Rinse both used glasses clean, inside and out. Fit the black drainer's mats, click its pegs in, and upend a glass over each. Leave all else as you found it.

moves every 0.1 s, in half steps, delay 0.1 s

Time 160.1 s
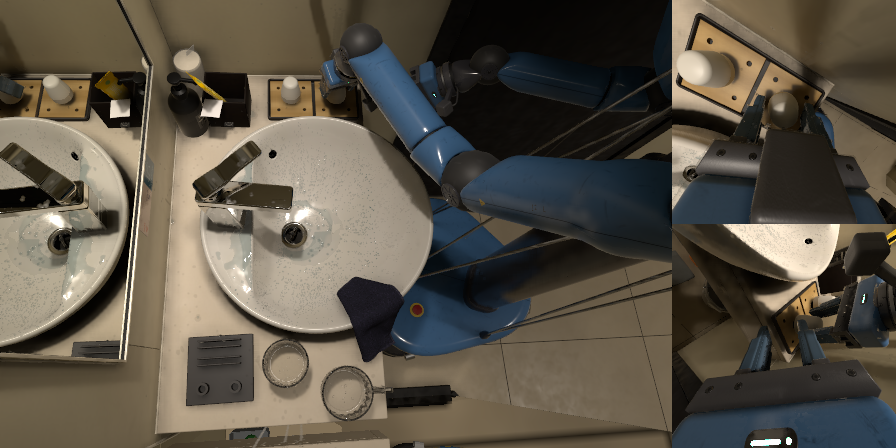C571 R545710393419559496442420515038e667658372 L519716406488595529592500538053e569655322

L503470495
L503452488
L502442481501496498500
L499450464501490498500
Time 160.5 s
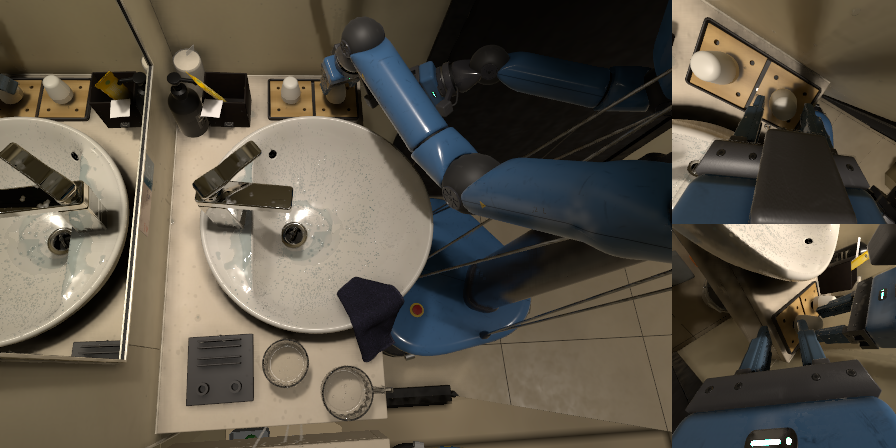C571 R545710393419559496442420515038e667658372 L520709404488595529592500539053e570657320

L493468441503480499500
L487486416504470500500
L484490395506462501500
L483490383506458501500
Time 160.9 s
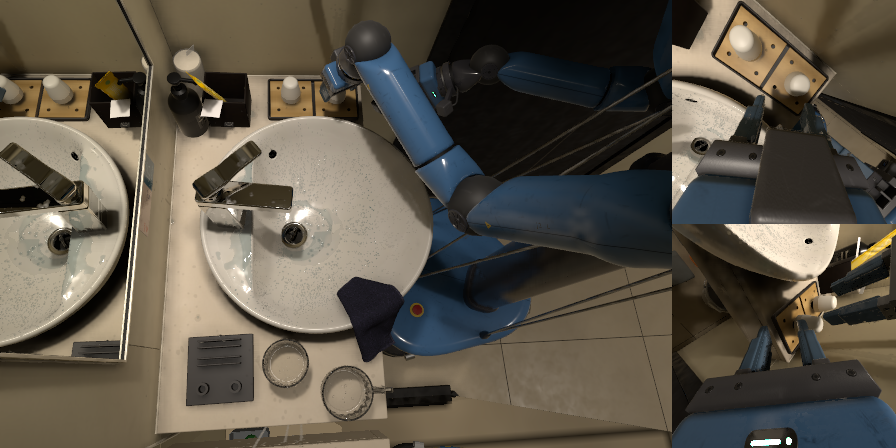C571 R545710393419559496442420515038e667658372 L518702390484594529584498554053e576663307

L483490383506458501500
L483492383506458501500
L481492382506456501500
L481490382506456501500
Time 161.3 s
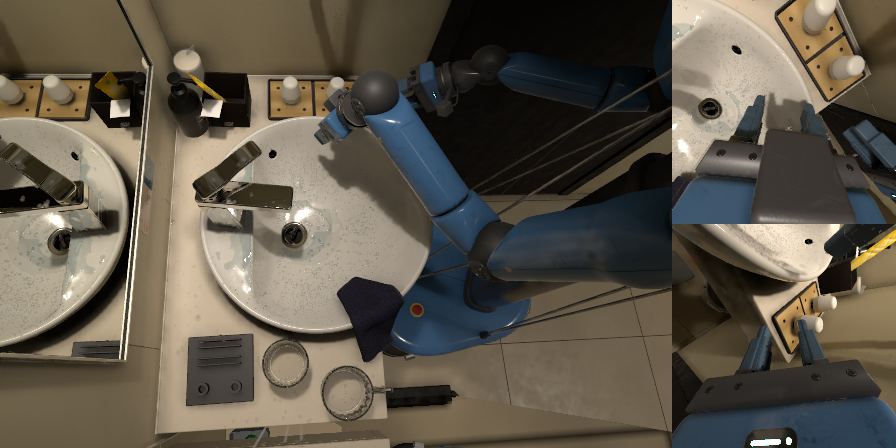C571 R545710393419559496442420515038e667658372 L514700363474593528562494578053e585668291

L482490380506456501500
L480492380506454501500
L479494381504454500500
L477496381504456500500
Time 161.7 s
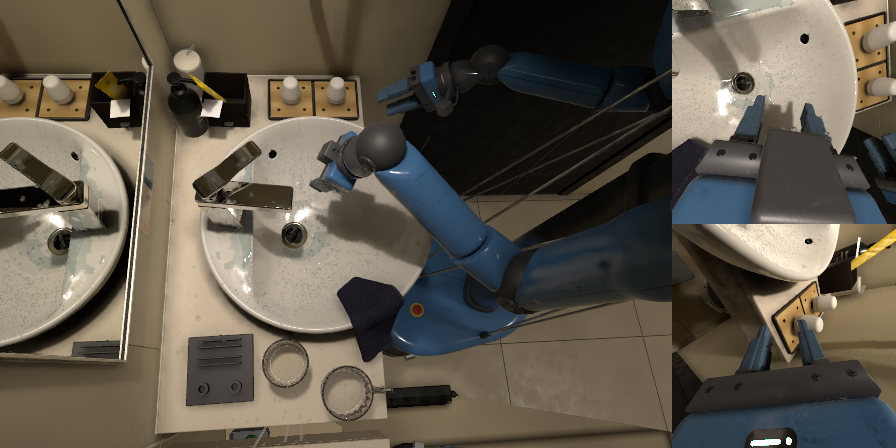C571 R545710393419559496442420515038e667658372 L510698337465591522533490594053e595669282

L473496381504454500500
L470496382504454497500
L467496383503454495500
L466498382502454492500
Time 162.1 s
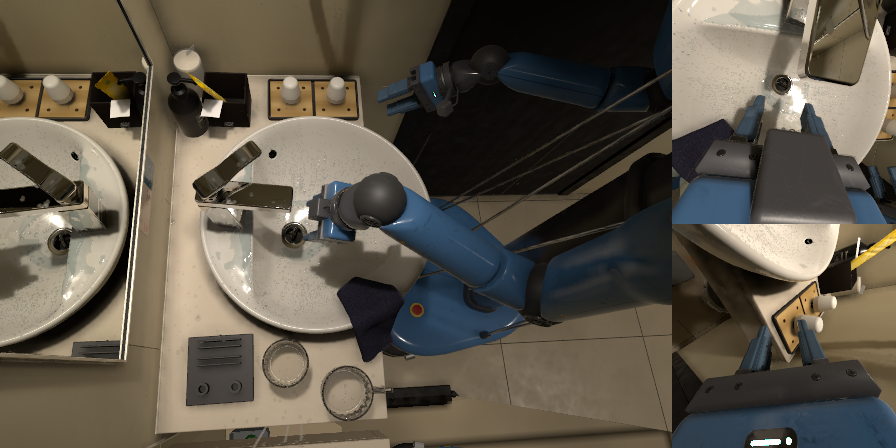C571 R545710393419559496442420515038e667658372 L505696311461591513499485599053e599669281

L463498383502454490500
L463498383504454487500
L463496383503454484500
L463494387501456483500
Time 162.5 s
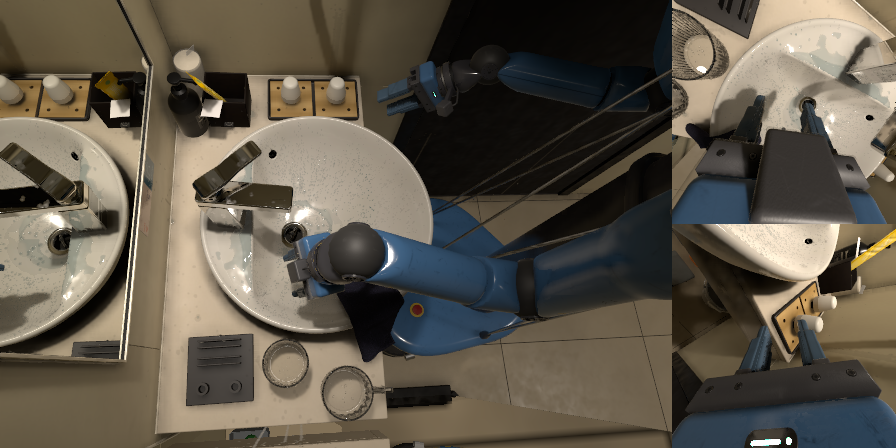C571 R545710393419559496442420515038e667658372 L498696289465594504468484593053e593669282

L466494395501458483500
L470496410501464485500
L477496436502474487500
L487496463501486494500
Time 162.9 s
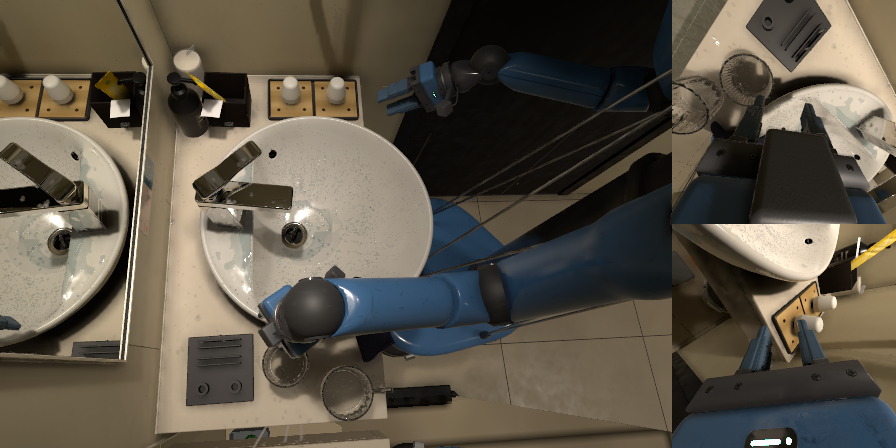C571 R545710393419559496442420515038e667658372 L490695264478597497438488577053e576667278

L494498484499494497500
hold
hold
hold
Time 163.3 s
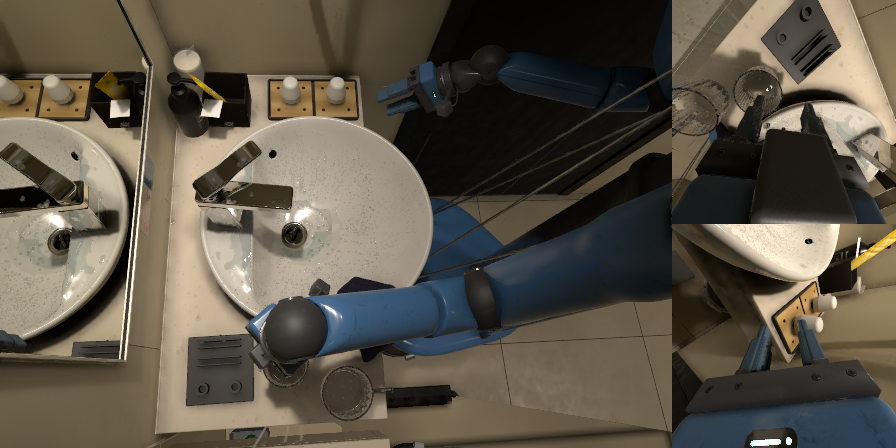C571 R545710393419559496442420515038e667658372 L489694261480598496434490574053e574666277

hold
L502514501502500490469
L502530501505500480500
L502546501505500476500
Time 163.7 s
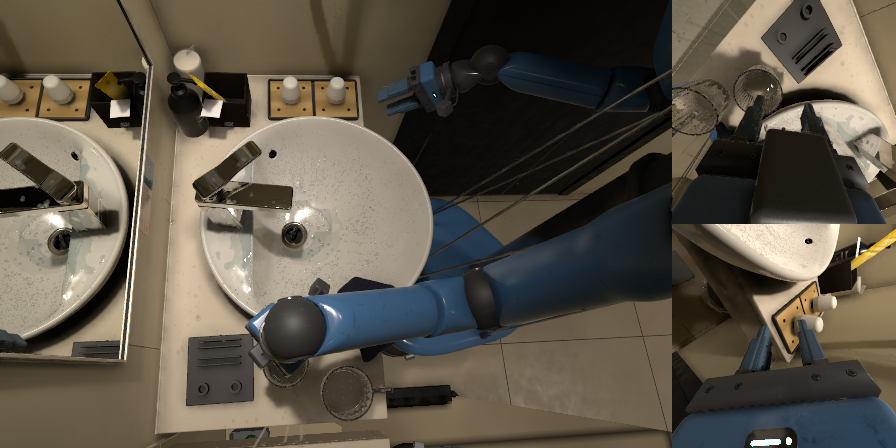C571 R545710393419559496442420515038e667658372 L490696261483599497434491574053e573666277

L504554502504500473500
L503554504502500481500
L500548500
L503542499
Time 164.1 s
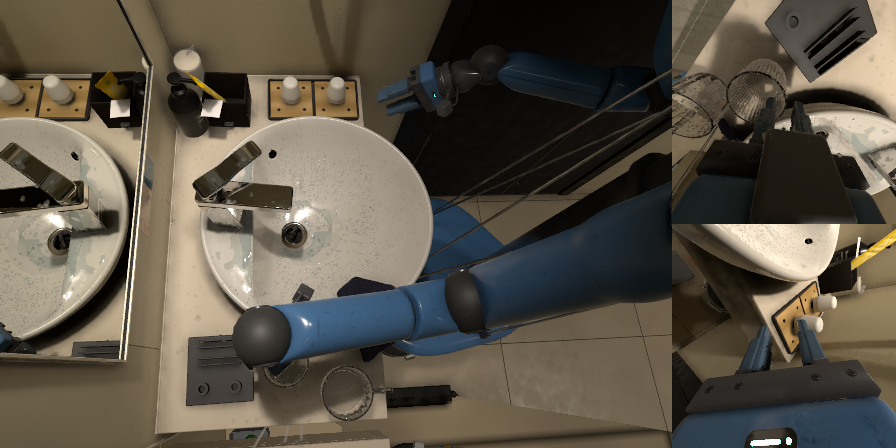C571 R545710393419559496442420515038e667658372 L490708262501600500433501574022e567664276

L502534501
L500520500
hold
L500500500
